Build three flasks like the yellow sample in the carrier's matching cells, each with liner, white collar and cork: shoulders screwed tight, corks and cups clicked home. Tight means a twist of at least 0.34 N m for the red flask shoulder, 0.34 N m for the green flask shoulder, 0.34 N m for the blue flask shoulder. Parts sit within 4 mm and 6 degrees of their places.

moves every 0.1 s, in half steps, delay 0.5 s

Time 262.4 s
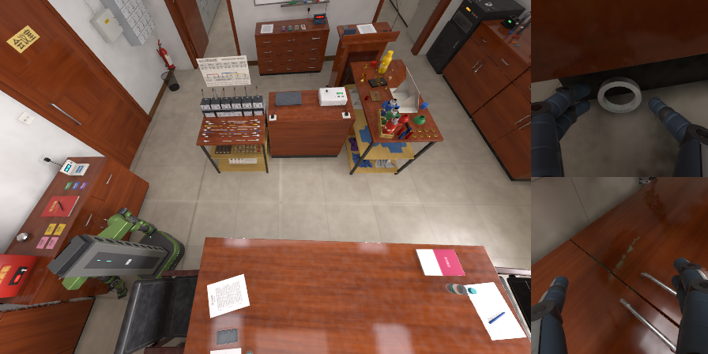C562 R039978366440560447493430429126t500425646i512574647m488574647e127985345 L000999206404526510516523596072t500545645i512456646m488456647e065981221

L501498498
Lt500494500i500505500m500505500
hold
Li500505500m500505500
Lt500495500i500505500m500505500
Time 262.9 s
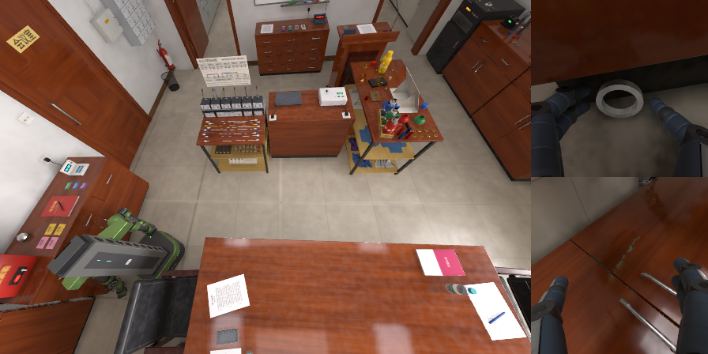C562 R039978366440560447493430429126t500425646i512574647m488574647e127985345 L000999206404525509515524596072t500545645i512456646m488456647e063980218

Lt500495500i500505500m500505500
Lt500495500i500505500m500505500
Lt500495500i500505500m500505500
Lt500495500i500505500m500505500
Lt500501500i500500501m500505500
Lt500497500i500502500m500502500
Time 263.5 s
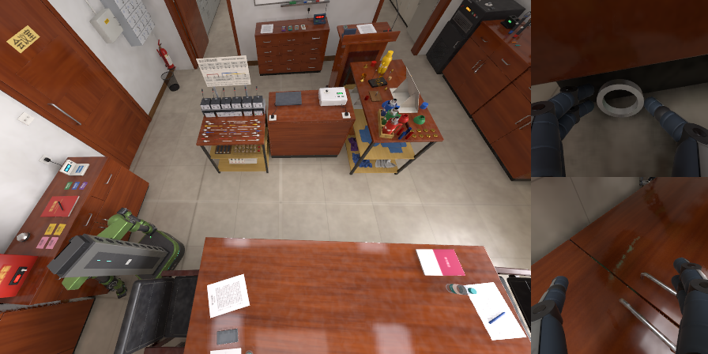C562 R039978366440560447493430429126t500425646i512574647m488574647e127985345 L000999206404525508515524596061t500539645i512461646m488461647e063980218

Lt500491499i500507499m500506499
Lt500484497i500511498m500510498
Lt500484496i500512497m500511497
Lt500484496i500514497m500513497
hold
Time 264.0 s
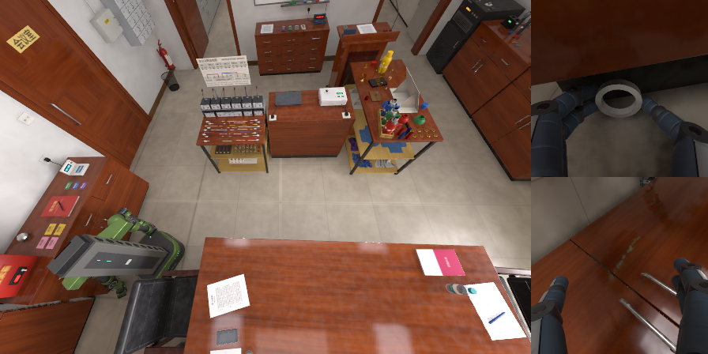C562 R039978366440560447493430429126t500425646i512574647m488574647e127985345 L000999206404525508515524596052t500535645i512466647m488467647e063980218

hold
hold
hold
L498496499
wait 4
L502496501
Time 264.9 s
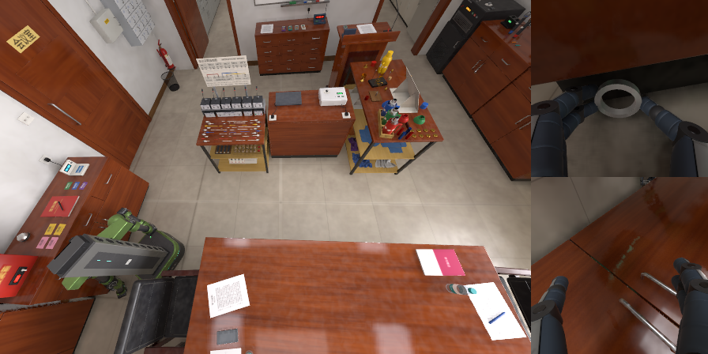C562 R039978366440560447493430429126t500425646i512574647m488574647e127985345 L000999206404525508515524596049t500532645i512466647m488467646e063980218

L504492501
L513490500501502498500
L522488497504504498500
L530490498505504496500
L534488496505506496500
L538486497509506495500
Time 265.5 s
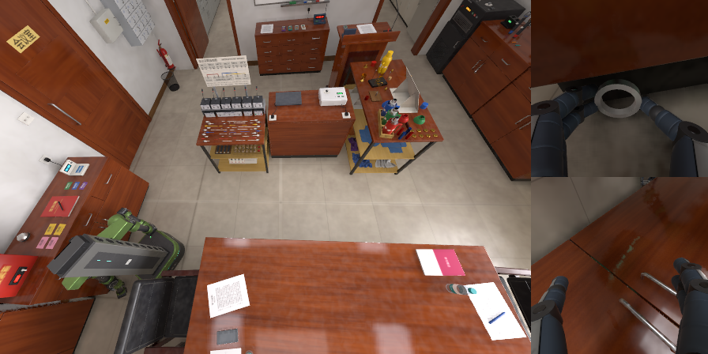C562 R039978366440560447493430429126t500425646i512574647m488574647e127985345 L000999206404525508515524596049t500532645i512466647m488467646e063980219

L542482492512506491500
L546480493516506489500
L545480492514506488500
L532484495512506491500
hold
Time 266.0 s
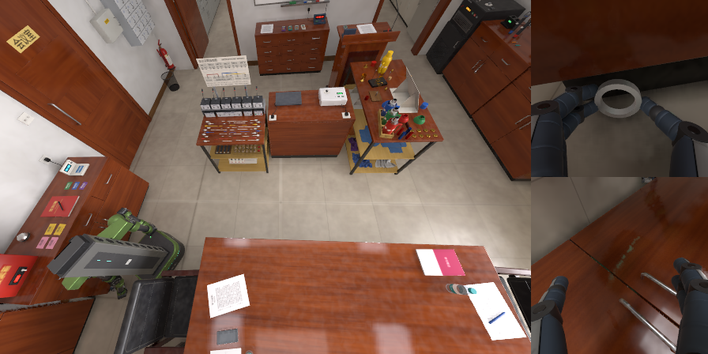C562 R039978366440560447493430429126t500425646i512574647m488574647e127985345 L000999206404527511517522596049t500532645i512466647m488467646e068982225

hold
hold
hold
L500496500
R500494500e500494500 L500492500e500494503
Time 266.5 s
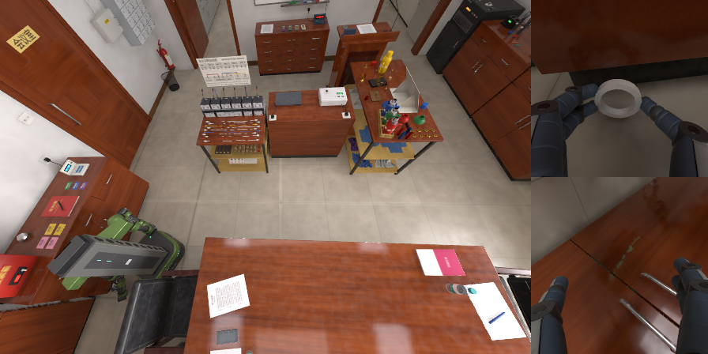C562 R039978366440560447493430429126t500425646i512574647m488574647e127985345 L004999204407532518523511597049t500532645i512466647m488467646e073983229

R500486500e500486500 L500486500e502486501
R500476500e500476500 L500478500e500476500
R502468501e500468500 L500470500e500468500
R502460501e500460500 L500460500e500460500
R502452501e500452500 L500452500e502454501
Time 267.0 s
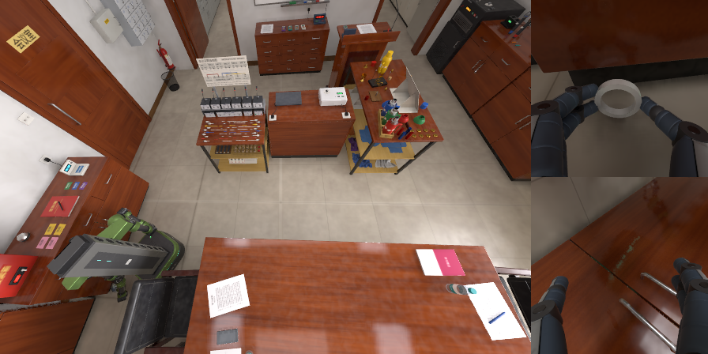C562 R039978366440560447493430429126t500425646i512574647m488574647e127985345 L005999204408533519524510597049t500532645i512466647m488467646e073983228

R500444500e499448502 L500444500e502450507
R500438500e495446504 L500436500e505450514
R500436500e494446505 L500434500e506450515
R503440500e496446502 L500438500e504448511
R503444500e500446500 L502444501e500448503
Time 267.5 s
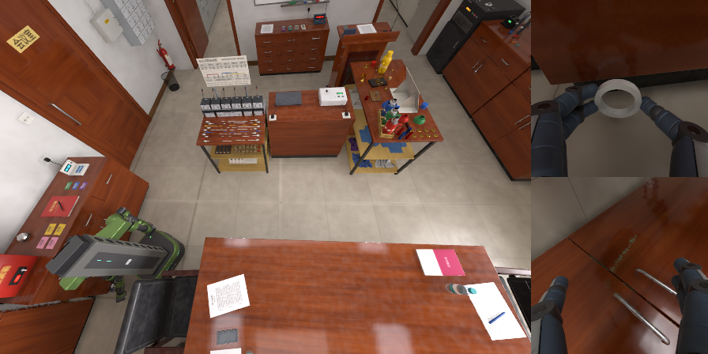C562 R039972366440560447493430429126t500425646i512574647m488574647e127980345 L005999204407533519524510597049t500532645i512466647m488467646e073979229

R503444500e500446500 L500444500e502446501
R500448500e501446498 L500448500e500446497
R500446500e500446500 L500446500e500446500
R500446500e500446500 L500446500e502446501
R501446498e500446500 L500444500e502446501
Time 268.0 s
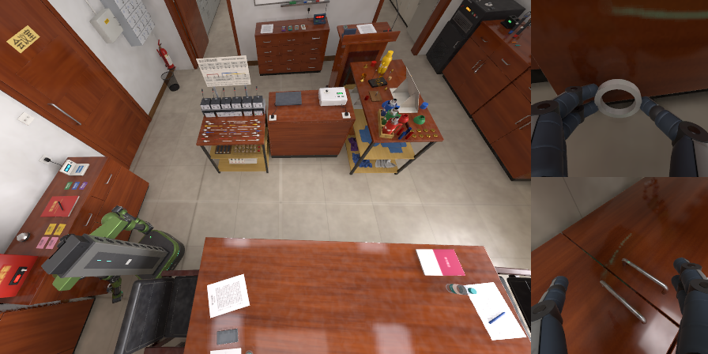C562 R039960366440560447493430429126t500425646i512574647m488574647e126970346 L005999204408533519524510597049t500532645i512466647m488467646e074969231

R503448500e501446498 L500446500e500446500
R502446501e500446500 L500444500e502446501
R502446501e500446500 L501446498e500446500
R500446500e500446500 L503446500e500446500
R501446498e501446498 L502448501e500446500
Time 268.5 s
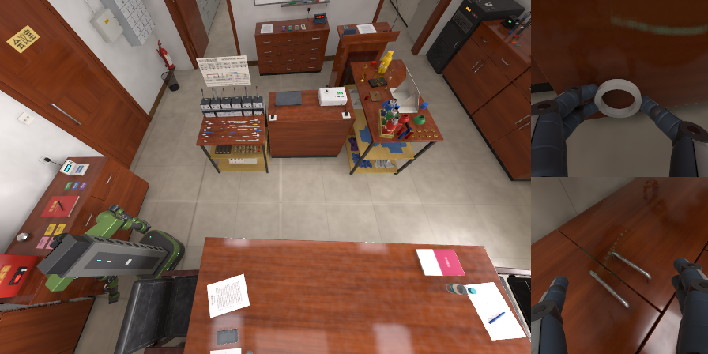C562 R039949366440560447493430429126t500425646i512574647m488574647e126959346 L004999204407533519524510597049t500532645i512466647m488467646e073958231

R501446498e501446498 L500446500e500446500
R502446501e500446500 L500446500e500446500
R502446501e500446500 L500446500e500446500
R502446501e500446500 L500446500e500446500
R501446498e501446498 L500446500e500446500
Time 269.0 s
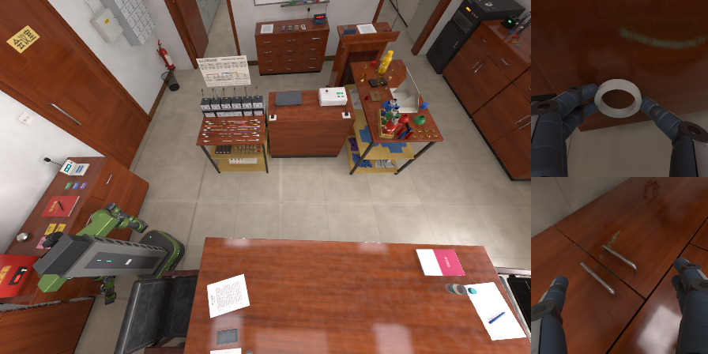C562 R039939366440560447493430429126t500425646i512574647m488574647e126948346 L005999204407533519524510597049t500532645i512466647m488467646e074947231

R501446498e501446498 L500446500e500446500
R501446498e501446498 L500446500e500446500
R502446501e500446500 L500446500e500446500
R502444501e499446502 L501442498e502446504
R502444501e500446500 L501444498e500446503
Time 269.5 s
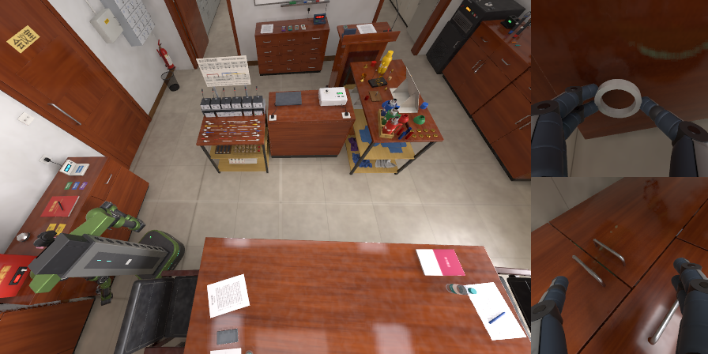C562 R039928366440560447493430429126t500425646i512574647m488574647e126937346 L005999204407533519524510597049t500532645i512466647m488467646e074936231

R502446501e500446500 L503446500e502446501
R500448500e501446498 L502448501e500446497
R501446498e501446498 L500446500e500446500
R501448498e501446498 L500446500e498446499
R503446500e501446498 L500446500e500446500
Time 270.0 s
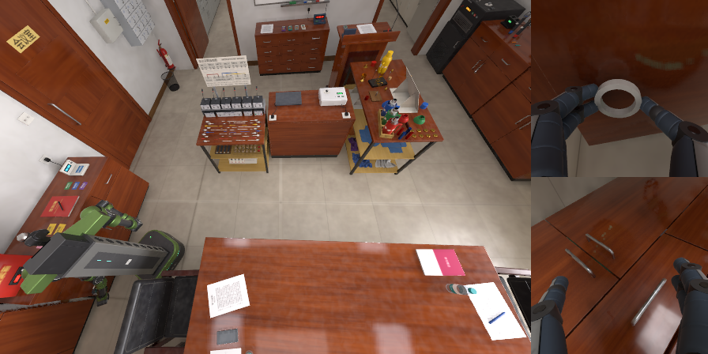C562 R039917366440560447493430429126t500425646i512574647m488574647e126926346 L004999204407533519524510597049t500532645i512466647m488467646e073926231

R502446501e500446500 L500446500e500446500
R502446501e500446500 L500446500e500446500
R502444501e499446502 L500444500e500446503
R503446500e500446500 L502446501e500446500
R503446500e501446498 L502446501e500446500
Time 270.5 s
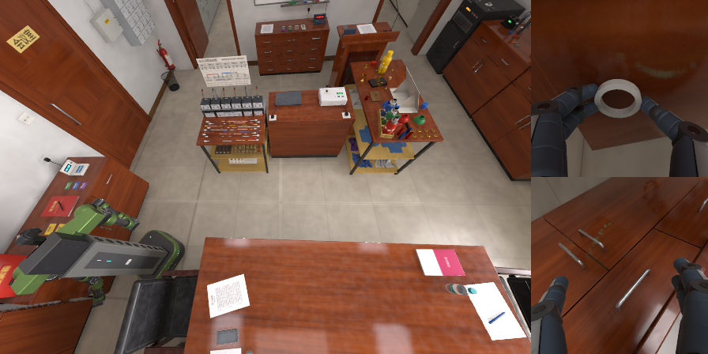C562 R039906366440560447493430429126t500425646i512574647m488574647e126915346 L005997204407533519524510597049t500532645i512466647m488467646e073915231

R501446498e501446498 L503444500e500446500
R500446500e500446500 L501444498e500446500
R500446500e500446500 L501444498e500446500
R502446501e500446500 L500446500e498446499
R503450500e504446498 L500450500e498444493
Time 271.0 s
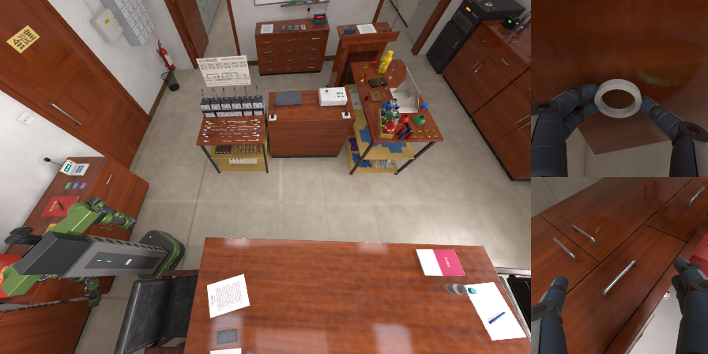C562 R039895366440560447493430429126t500425646i512574647m488574647e126905346 L004986204407533519524510597049t500532645i512466647m488467646e073904231

R503456500e506446495 L500456500e495442486
R503464500e506454495 L502464501e495450486
R503472500e505466496 L502472501e496464492
R502482501e501480498 L501482498e500480497
Re500490500 L501490498e500492500
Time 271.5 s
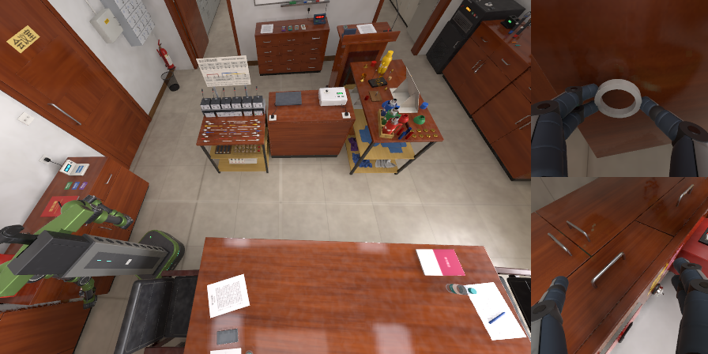C562 R039884366440560447493430429126t500425646i512574647m488574647e126894346 L005975204407533519524510597049t500532645i512466647m488467646e073893231

hold
hold
hold
B500497501
B500489503
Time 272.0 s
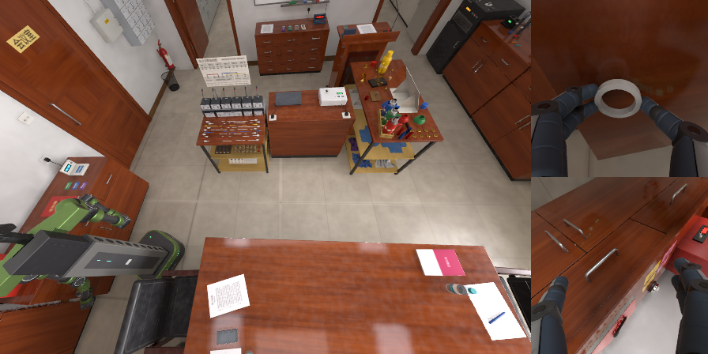C562 R039878366440560447493430429126t500425646i512574647m488574647e128885345 L005969204407533519524510597049t500532645i512466647m488467646e073884228

B499478506
R505498504 B499467509
B499458512
B499449515
B499442517
B499436519
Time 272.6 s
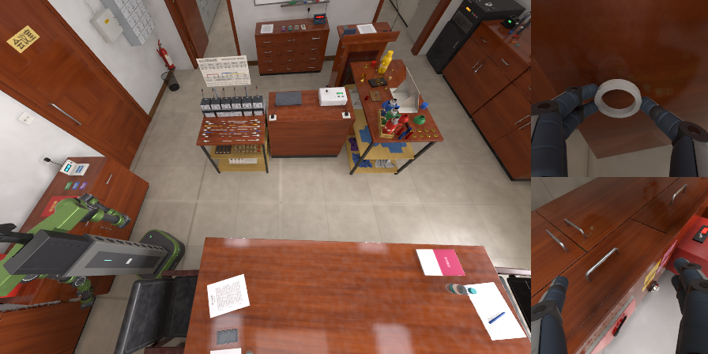C562 R040878368441560447493430429126t500425646i512574647m488574647e128885346 L006970206407533519523510597049t500532645i512466647m488467646e074883230

B499432520
B499429521
B499428521
L500498500 B499428521
B499430520
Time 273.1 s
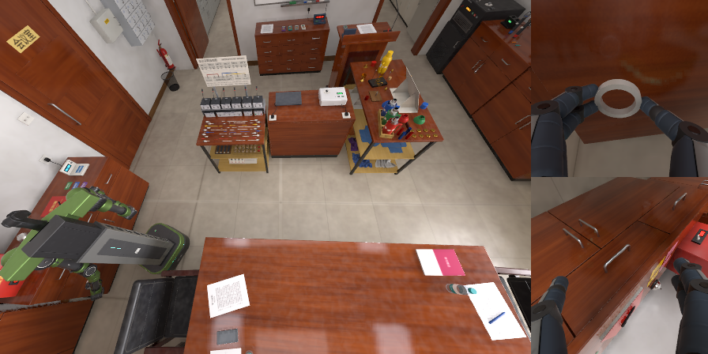C562 R048878385443560444497430429126t500425646i512574647m488574647e137885366 L023969221407533514519510598049t500532645i512466647m488467646e087884247

B499433519
B499439518
B499445516
B499453514
B499462511
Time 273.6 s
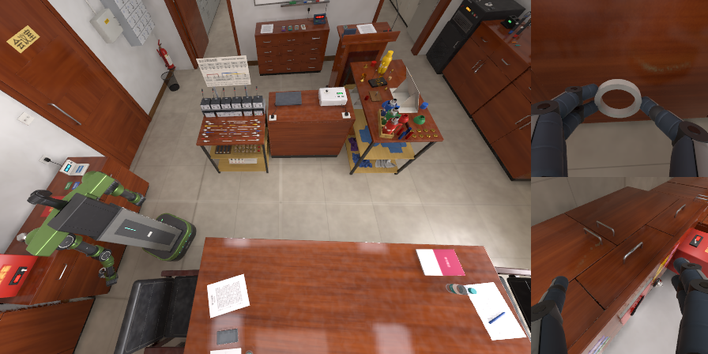C562 R059878411448560439502430429126t500425646i512574647m488574647e148885398 L045969246406533507511510599048t500532645i512466647m488467646e108883275

B499473508
B499483505
hold
B496495502
B490491504
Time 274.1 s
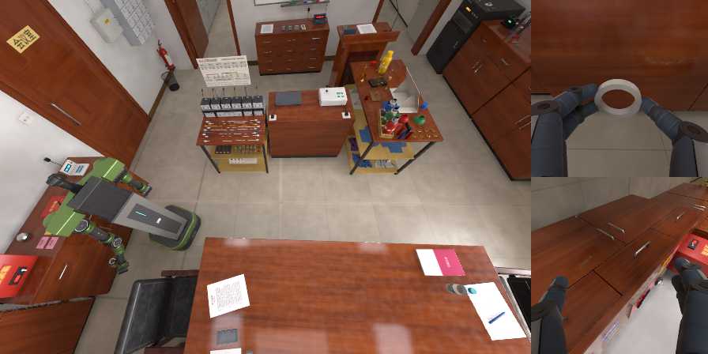C562 R066878432451560436506430429126t500425646i512574647m488574647e156885425 L062969266405533502505510599048t500532645i512466647m488467646e123883301

B483483508
B476476512
B470469515
B464463518
B460459520
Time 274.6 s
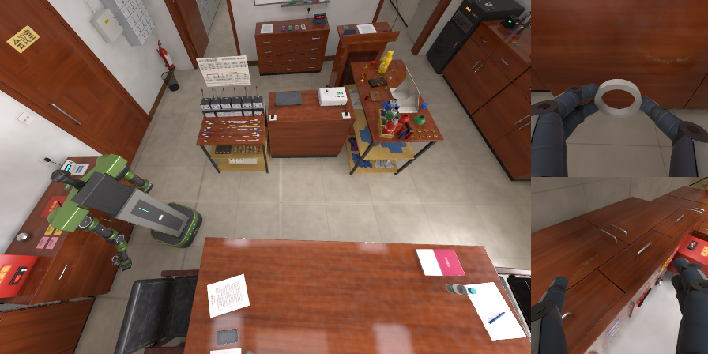C562 R068878436453560436507430429126t500425646i512574647m488574647e158885433 L066969271406533500504510599048t500532645i512466647m488467646e128883308

B456455522
B453452523
B450449525
B449447526
B448447526
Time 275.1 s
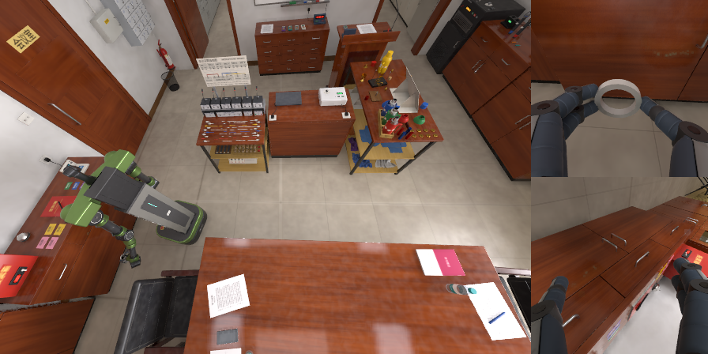C562 R083878441456560434511430430126t500425646i512574647m488574647e172885441 L090969275406533496499510599048t500532645i512466647m488467646e147884315

B449448525
B450449524
B453452523
B456455522
B461460520
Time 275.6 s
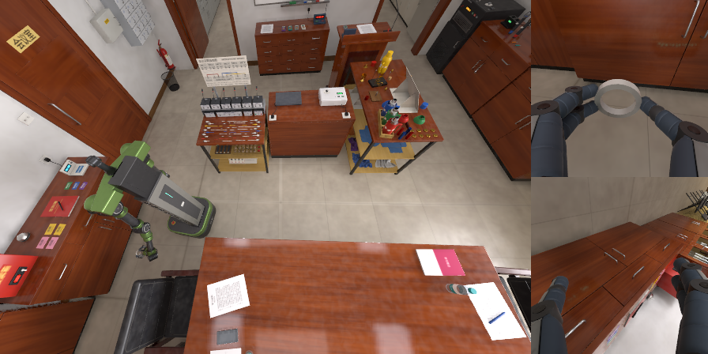C562 R109878450461560430517430431126t500425646i512574647m488574647e196885458 L129969286406533488490510599048t500532645i512466647m488467646e182884330

B466465517
B471471514
B477477511
B484484508
B491491505
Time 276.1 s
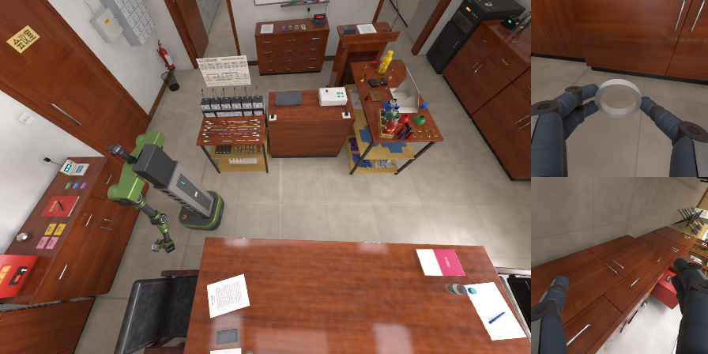C562 R133878462467560427522430432126t500425646i512574647m488574647e220885477 L167969300408532480482510598048t500532645i512466647m488467646e216883348

hold
hold
hold
hold
hold
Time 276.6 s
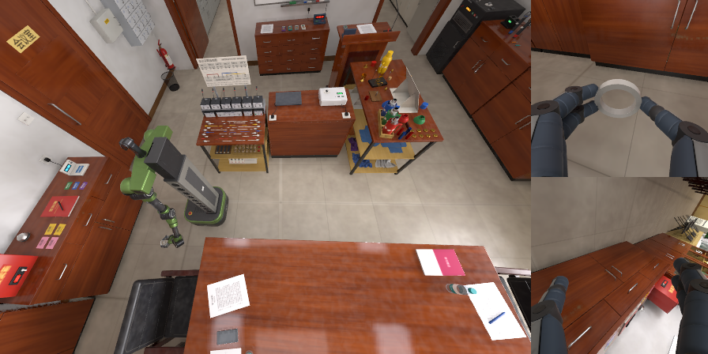C562 R145878469470560426525430434126t500425646i512574647m488574647e232885488 L186969308408532476478510597048t500532645i512466647m488467646e235883360

hold
R502496501 L502494501
R502488501e500490500 L500488500e500490500
R502478501e500478500 L500478500e500478500
R502466501e503466500 L500468500e501464496
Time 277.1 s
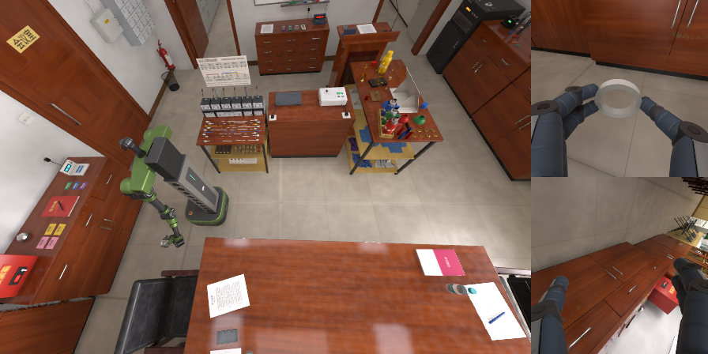C562 R144878469471560426525430433126t500425646i512574647m488574647e233885489 L186969308409533476478510597048t500532645i512466647m488467646e236884360

R502458501e503456500 L502458501e501456496
R502448501e500450500 L502446501e500450503
R502438501e494444501 L502436501e500448510
R502432501e492444501 L502432501e498446516
R502432501e492444501 L502432501e499446514
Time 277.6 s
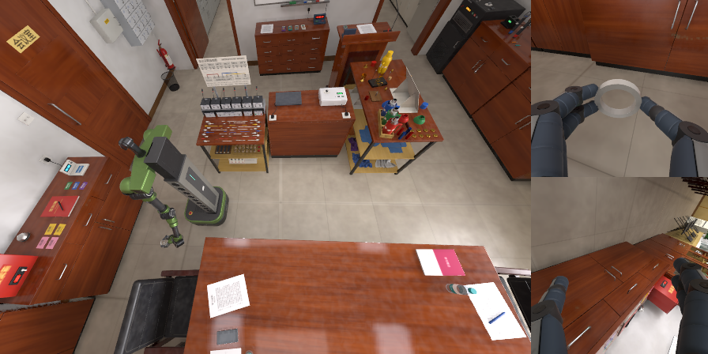C562 R144876469471560426525430433126t500425646i512574647m488574647e232884489 L186967308409533476478510597048t500532645i512466647m488467646e236882361

R503438500e497444500 L502438501e499446507
R503442500e500444500 L500442500e499444502
R503444500e500444500 L500444500e500444500
R502446501e501444498 L500446500e500444497
R502444501e500444500 L502444501e500444500
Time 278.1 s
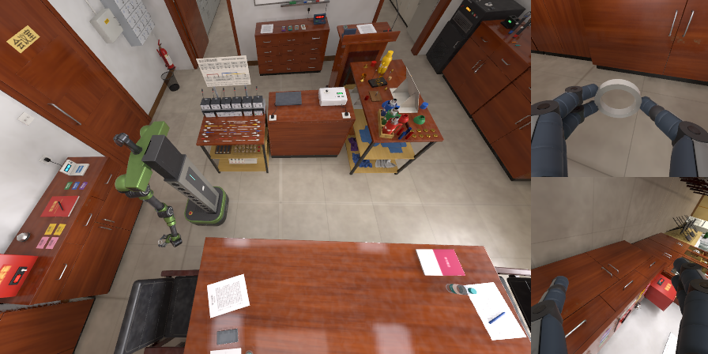C562 R144864469471560426525430433126t500425646i512574647m488574647e232874489 L186956308409533476478510597048t500532645i512466647m488467646e236873362

R502446501e503444500 L502444501e500444497
R502444501e500444500 L502442501e500444500
R502446501e500444500 L502444501e500444497
R502442501e500444500 L500442500e500444500
R502444501e500444500 L500444500e501444498
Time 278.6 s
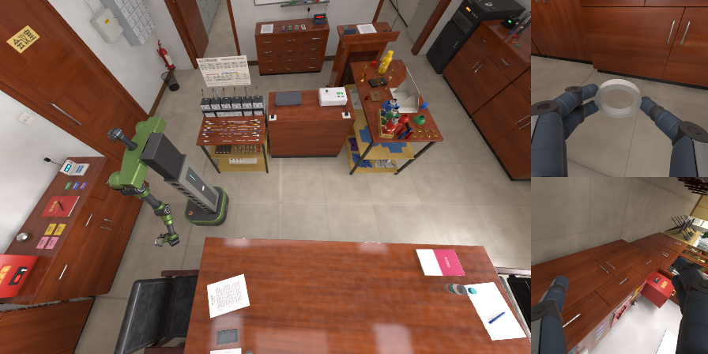C562 R144853469471560426525430433126t500425646i512574647m488574647e231862489 L186944308409533476478510597048t500532645i512466647m488467646e236862363

R502444501e500444500 L500444500e500444497
R502444501e500444500 L502444501e500444500
R503444500e503444500 L502444501e501444498
R503442500e500444500 L502442501e500444500
R503442500e500444500 L502442501e500444500
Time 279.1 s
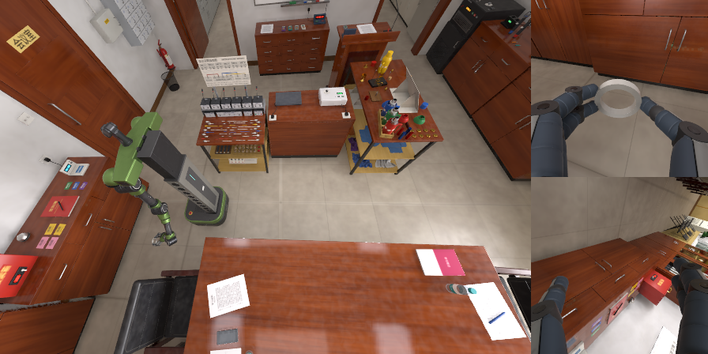C562 R144842469471560426525430433126t500425646i512574647m488574647e231851489 L186932308409533476478510597048t500532645i512466647m488467646e236850363

R502442501e500444500 L503442500e499444502
R502444501e500444500 L502442501e500444500
R502444501e500444500 L502444501e501444498
R502444501e500444500 L502442501e500444500
R502444501e500444500 L502442501t500484496i500513498e500444500
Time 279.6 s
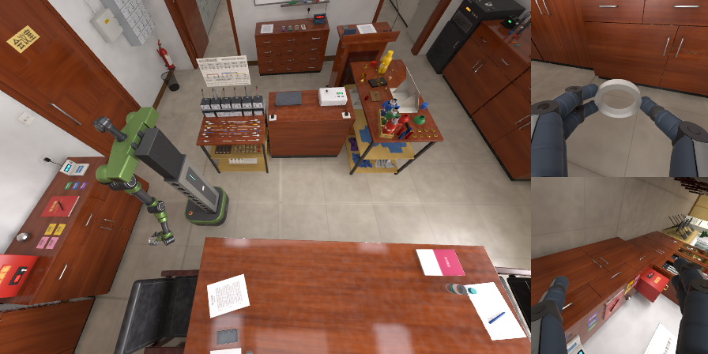C562 R144830469471560426525430433126t500425646i512574647m488574647e232840489 L186921308409533476478510597048t500532645i512466647m488467646e236839363

R502442501e500444500 L501442498e500444500
R502442501e500444500 L500444500e500444500
R503444502e500444500 L500444500e500444497
R503446502e503444500 L502446501e501444496
R503452502e508444499 L502452501e501442488
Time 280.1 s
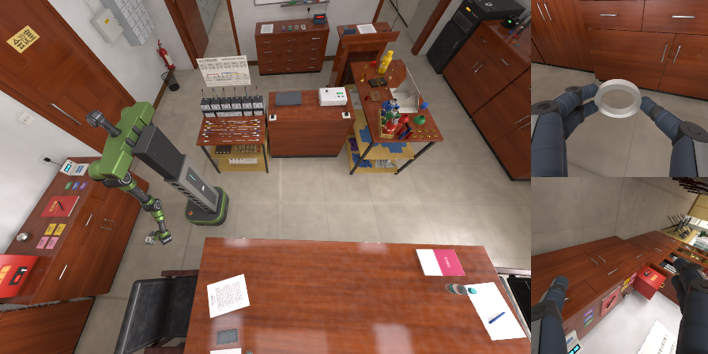C562 R144819469471560426525430433126t500425646i512574647m488574647e231828489 L186910308409533476478510597048t500532645i512466647m488467646e236827363

R503460500e510450497 L502460501e502446481
R503472500e508462499 L502470501e501460486
R503482500e504478498 Le501476493
L503490500
hold
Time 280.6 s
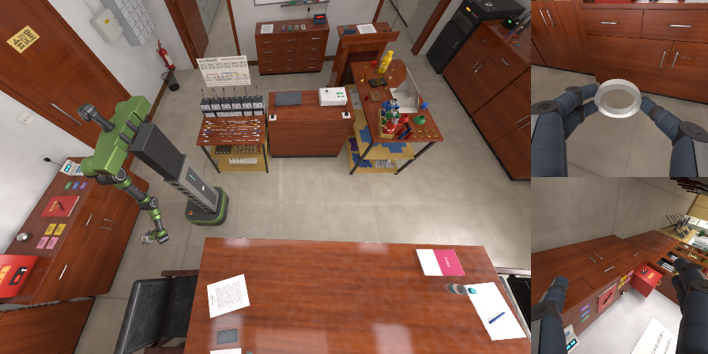C562 R144808469471560426525430433126t500425646i512574647m488574647e231817489 L186899308409533476478510597048t500532645i512466647m488467646e236816363

hold
hold
R502498501 L496496505493506499500
L490494510487514497500
L479492517478522496500
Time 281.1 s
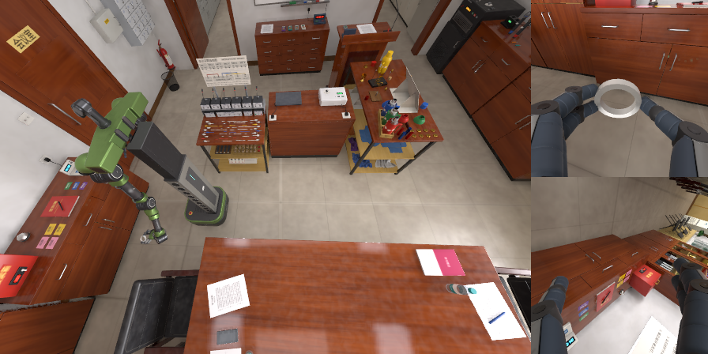C562 R144803469471560426525430433126t500425646i512574647m488574647e233810489 L186894308409533476478510597048t500532645i512466647m488467646e236808360

L476490522472530496500
L472488524467534497500
L474486523467536497500
L476486522466536499500
L478484518466534499500
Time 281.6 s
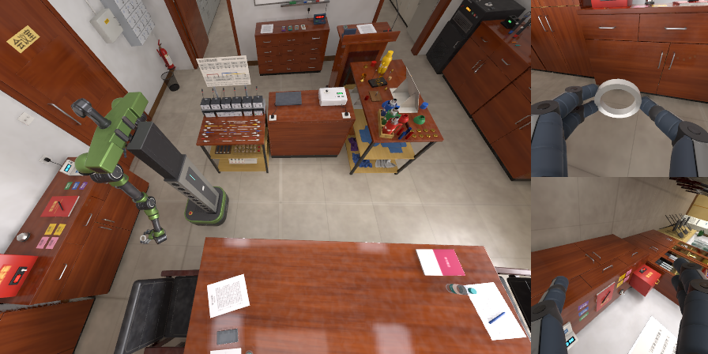C562 R144803469471560426525430433126t500425646i512574647m488574647e233810489 L185894309408532478482514597048t500532645i512466647m488467646e236809361

L479484517466534499500
L481482515466536499500
L483482512466536499500
L483480509466536499500
L484480508464536500500
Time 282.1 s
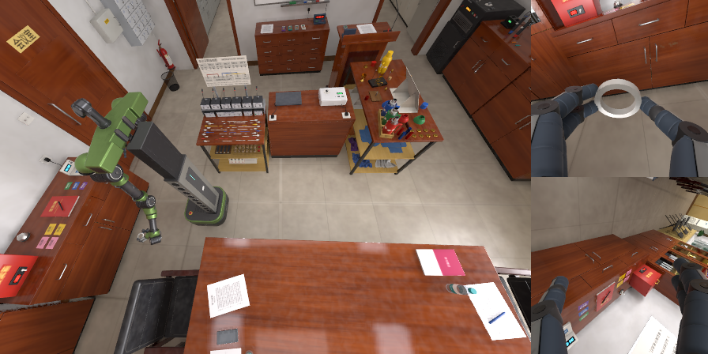C562 R144803469471560426525430433126t500425646i512574647m488574647e233810489 L179891314405531493505536593048t500532645i512466647m488467646e234809364

L485478503464536500500
L486478502464536500500
L488478499464534500500
L489476494464534500500
L491476493464534500500
